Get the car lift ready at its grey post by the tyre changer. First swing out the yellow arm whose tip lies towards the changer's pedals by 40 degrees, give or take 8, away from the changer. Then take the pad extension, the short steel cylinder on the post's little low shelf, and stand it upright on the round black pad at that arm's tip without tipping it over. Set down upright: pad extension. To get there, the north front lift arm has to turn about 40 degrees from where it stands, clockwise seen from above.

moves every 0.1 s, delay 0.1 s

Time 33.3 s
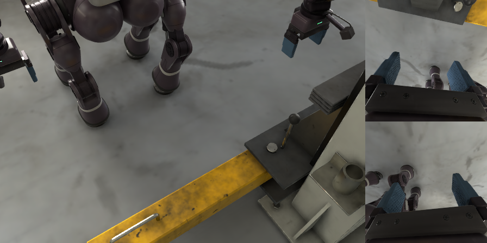C553 R397654392500600499416500446094e326564415 L586657432501600500416500446094e563597515

hold
R499504502 L499505502
R498511504501500501500e501511507 L498515504501500501500e499511501
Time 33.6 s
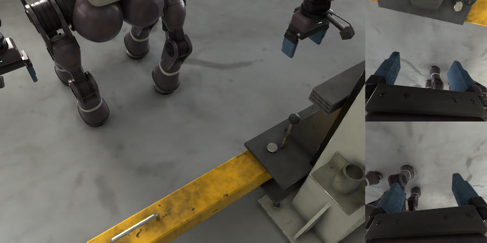C553 R397654392500600499416500446094e326564415 L586657432501600500416500446094e563597516

R497520505502500501500e502520511 L497525505502500501500e500521502
R498526503e503525511 L498529503e501527502
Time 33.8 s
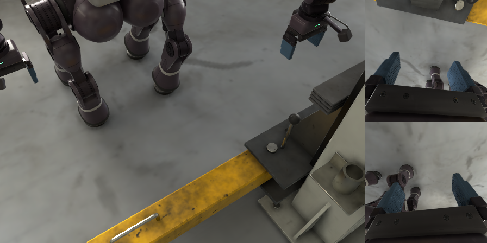C553 R396657393499600501416500446094e326565417 L585661434500600501416500446094e563598516

R501525499e504525509 L501523499e502525500
R502521497e504524509 L502518497e503522500
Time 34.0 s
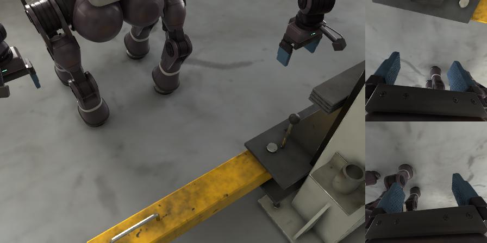C553 R396663394499600502416500446094e327570419 L585667434499600502416501446094e563604516

R503516495498500499500e503521509 L503513496499500499500e504520500
R503508495e502514509 L503504494498500499500e504513500
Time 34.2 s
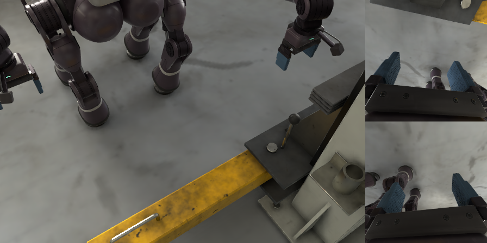C553 R396667393499600501416500446094e328576421 L585671434500600502416501446094e563608516

R502502497e501507506 L502498496
hold
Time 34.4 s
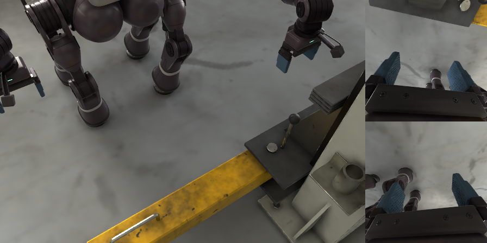C553 R397668392500600500416500446094e328579422 L585671432501600500416500446094e564612516

hold
hold
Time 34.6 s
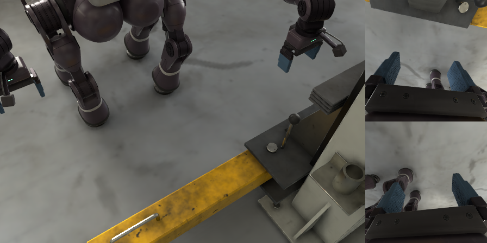C553 R397668392500600500416500446094e328579423 L586670432501600500416500446094e565612516

R506502496499497501462 L491500496499499499472
R513505491498493501500 L481499489497497498500
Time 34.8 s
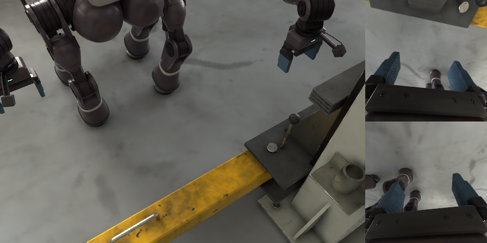C553 R397668392500600500416500446094e328579423 L586671432501600500416501446094e565612516

R522508485497488502500 L469496481496496497500
R528510481497484503500 L463493475495495496500
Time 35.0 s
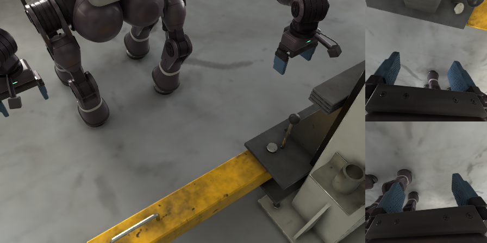C553 R401669389499600498419498441086e330582421 L581670429503600497417501444094e563613515

R533512477496482503500 L459491470494494495500
R533514476496481503500 L459492466493493494500
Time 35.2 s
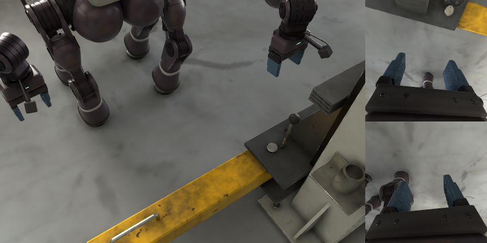C553 R407671385497600495427495432057e333586416 L573668424506600494419501441069e559616513

R533515477496481502500 L461492462493492494500
R533516477496481502500 L466493458492492493500
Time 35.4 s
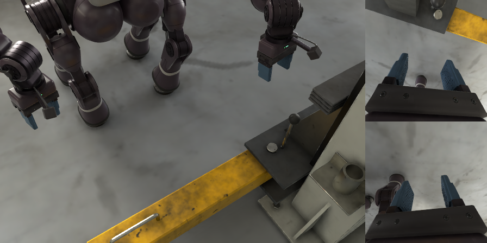C553 R414674380496600491437491423056e339592410 L565667416511599489423502437066e554619509

R533517478495481501500 L474494454491492492500
R534517478495481501500 L483496450491491491500
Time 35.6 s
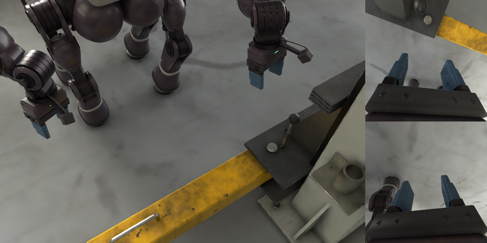C553 R421678376496599488448488415056e344596404 L558665407517597485427502432066e549622503

R533517478495481501500 L495498447491490491500
R533518477495481501500 L505500446491490491500
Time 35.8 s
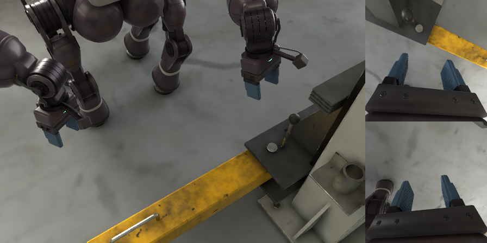C553 R426681372497599485457485411056e350600399 L556665399522596481430502428066e545624495

R532518478495481500500 L516502448492491491500e497497456
R533519478495482500500 L524504450493491491500e502494457
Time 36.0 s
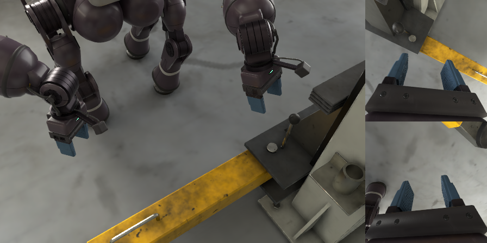C553 R435685367499598480473480406056e356604395 L557665386532592476437502422066e542625486

R533519478494482500500 L532505454493492492500e505491459
R533519478494481500500 L536507458494493493500e506490461
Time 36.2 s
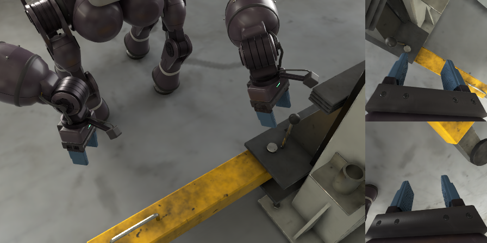C553 R442689362502597476486477404056e363606391 L563665375539588474443502418066e542624476

R533519479495481500500 L539507462494494493500e508487462
R532520479495481500500 L538508465495494494500
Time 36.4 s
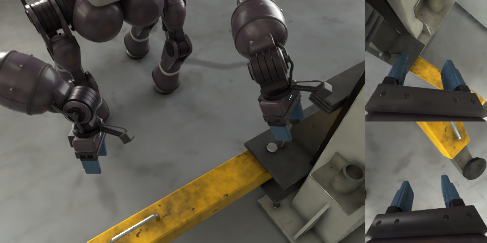C553 R448693358505596473499473404056e369609388 L570667367545585473446501416066e544622468

R533519478494481500500 L535506471496495495500
R533519479494482500500 L529505476497496496500
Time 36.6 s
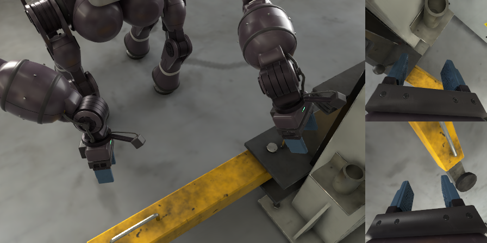C553 R455697353509595470512469406056e376610385 L578668360550582472450501413066e545619460

R533519479495482500500 L522504484497497496500
R532520479495482500500 L515502489498498498500
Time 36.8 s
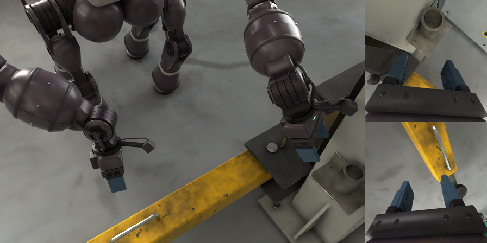C553 R462702349513594468524465409056e383612382 L584669355553580472453500412066e546616454

R531523478495483500500 L508502496499499499500
R529527478495485501500
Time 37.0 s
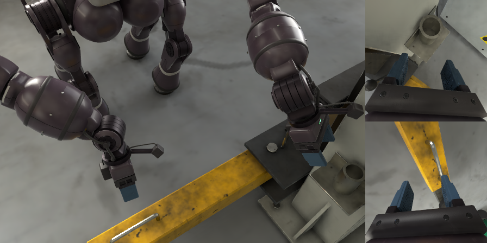C553 R469706345517593466536462415056e390613379 L586669354554579472454500411066e547614451

R524529480497488501500 L501501500
R519530483498492500500
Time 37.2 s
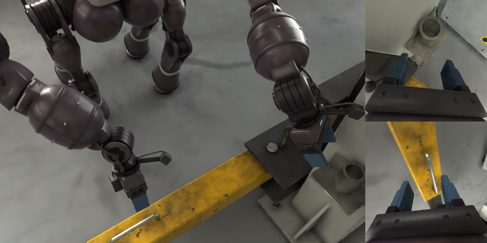C553 R475712340520592465545460420056e400614378 L586670354554579471454500411066e547614450

R513530486
R509528489499499500500 L500500501
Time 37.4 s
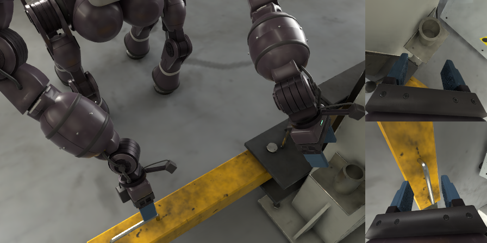C553 R478717337521591465548459422056e409615378 L587669353554579471454500411066e547614450

R506522491
R504516493500500500500
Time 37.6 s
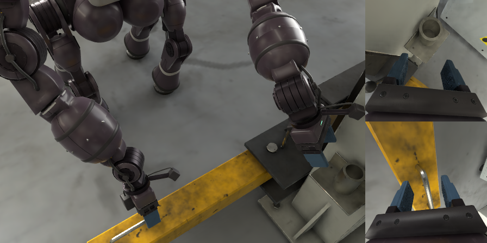C553 R480724335522591465549459423056e419616379 L587669353554579471454500411066e547614450

R502508496
R500503499
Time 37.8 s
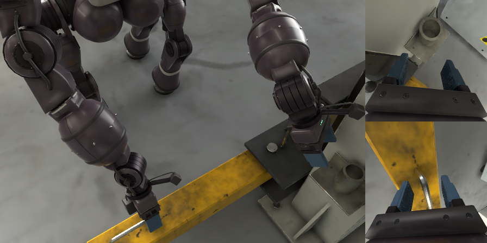C553 R481726334522591465549459423056e426616381 L587669353554579471454500411066e547614450

hold
R500500501500500500460
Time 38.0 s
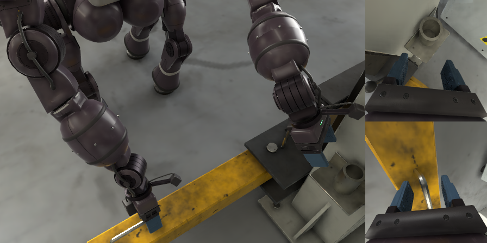C553 R481727333522591465549459423056e428616381 L587669354554579471454500411066e547614450

R500500500500500500460
R500500500500500500460
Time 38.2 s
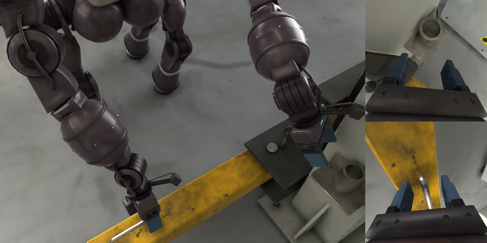C553 R481727333522591465549459423056e428616381 L587669354554579471454500411066e547614450

R500500500
R500500500500500500460
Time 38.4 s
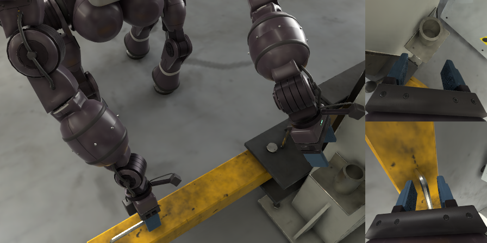C553 R481727333522591465549459423042e428616381 L587669353554579471454500411066e547614450

R500500500500500500473
hold
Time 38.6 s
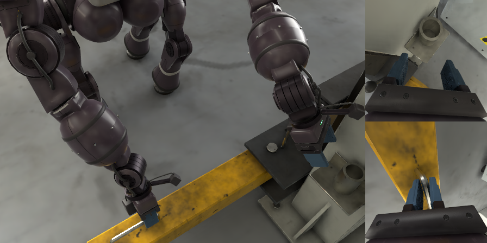C553 R481727334522591465549459423016e428616381 L586669353554579471454500411066e547614450

hold
R502500500
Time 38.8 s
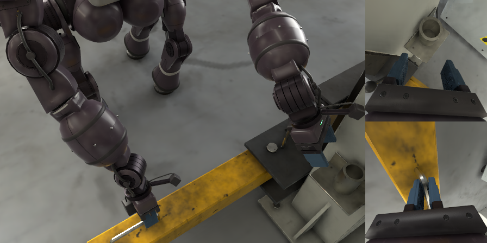C553 R480727333522591466549459423013e428616381 L586669353554579471454500411066e547614450

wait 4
Re502497495
hold
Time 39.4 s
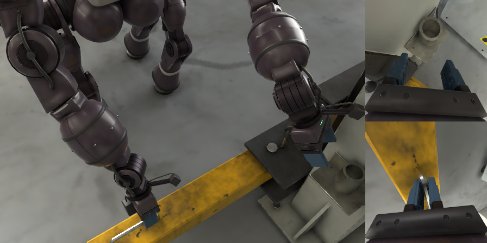C553 R480727333522591466549459423013e428616381 L587669353554579471454500411066e547614450

Re503496493
hold
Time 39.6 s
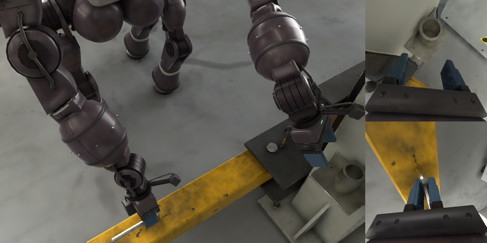C553 R480727333522591466549459423013e428615380 L586669353554579471454500411066e547614450

Re504495494
R499500505500502500500
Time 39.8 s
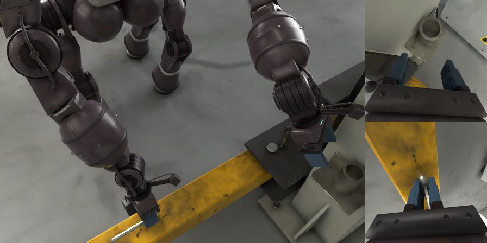C553 R480727333522591466549459423013e429615378 L586669353554579471454500411066e547614450

R494500512501504500500
R488501524502507500500
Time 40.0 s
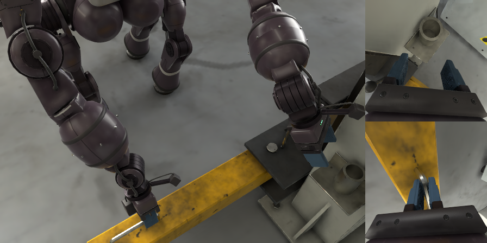C553 R480727333522591465549459423013e429614377 L587669353554579471454500411066e547614450

R482501536503509500500
R480501545504511501500e461507507
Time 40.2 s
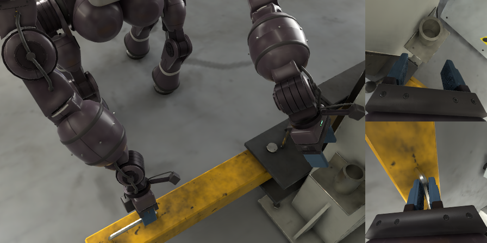C553 R479727336519591464546459421013e424615377 L587670353554579471454500411066e547614450

R479501551505513501500e465507511
R482501553505513501500
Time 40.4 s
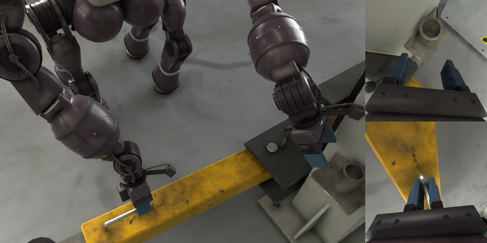C553 R474727344516592464540461417013e416616378 L587670353554579471454500411066e547614450

R484502554504514500500
R487502554504514500500
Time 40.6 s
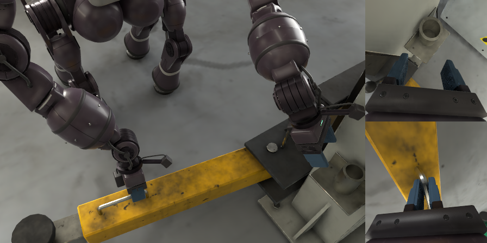C553 R470727354512593466532464413013e409617381 L587669353554579471454500411066e547614450

R490502555505514500500
R493502556506513500500
